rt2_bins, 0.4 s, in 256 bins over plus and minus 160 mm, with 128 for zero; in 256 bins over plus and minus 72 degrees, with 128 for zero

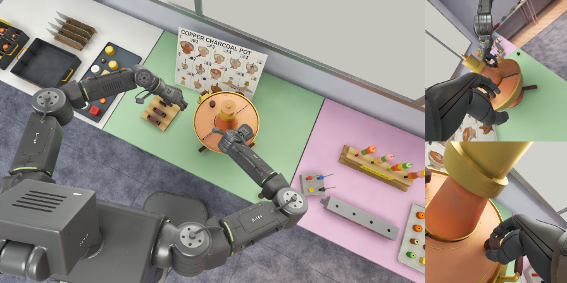R 501 -295 189, 0 0 -100, 84 -54 0, 22, tips 12 21 105, 20 56 106, 5 56 105, -8 36 47, -19 35 43. L 543 -10 263, -1 -9 -100, 8 99 -9, 37, tips 13 -15 104, 20 -64 105, 6 -65 105, -8 -33 55, -18 -33 50. Base. Camera 173 -245 1228, 26 6 -96, 22 -98 0

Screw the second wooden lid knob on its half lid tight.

0 129 129 128 128 128 157 165 128 124 128 128 132 128 128 132 128 128 128 128 128 128 128 128 128 128 128 128 128 138 128 128 128 128 128 128 128 128 128 128 128 128 128 128 128 128 128 128
